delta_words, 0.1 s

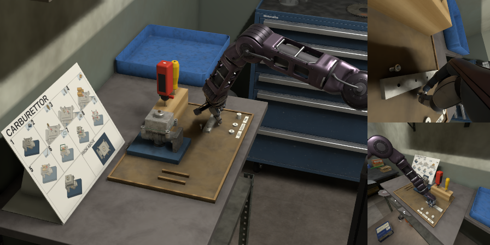R 130 1073 1756, 36 93 11, -30 1 95, 0, tips 13 30 104, 14 48 106, 5 37 60, -8 34 53, -18 33 48. Base. Camera 2002, 1 53 85, 100 -1 0

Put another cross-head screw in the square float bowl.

R up 2 open 1t501502499i500497500m500500500r500500500l500500499 B500500500
